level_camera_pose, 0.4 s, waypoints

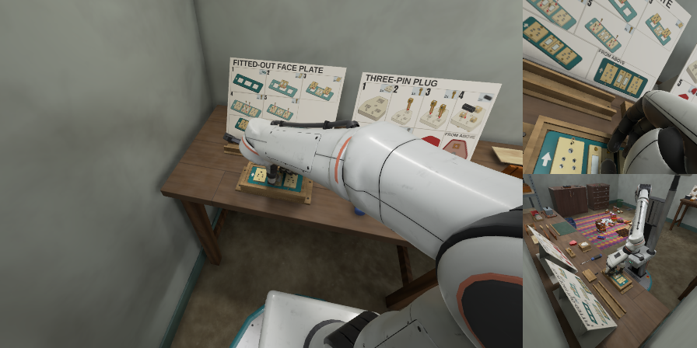R 60 564 484, -1 100 1, 57 0 82, 3, tips 24 49 155, 26 85 156, 9 61 105, -14 57 94, -31 55 84. Base. Camera 606, 0 75 66, 100 0 0
R515641371499600501557500582003t500500500i500500500m500500500r500500500l500500500 B500500500

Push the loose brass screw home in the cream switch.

R515642371499600501557500582003i500500501
